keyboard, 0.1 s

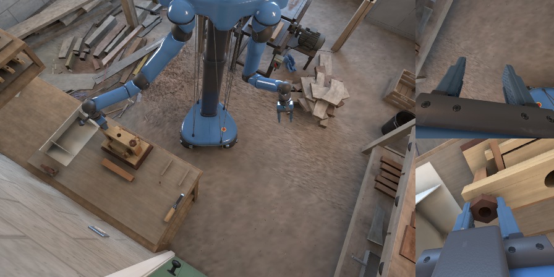R -581 1377 663, -1 100 0, 75 0 -66, 39. L 560 1326 707, 25 84 -49, -93 35 13, 60. Base. Camera 2443, 5 92 39, 100 -5 0

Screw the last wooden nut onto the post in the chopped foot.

R> a1 q2 z15
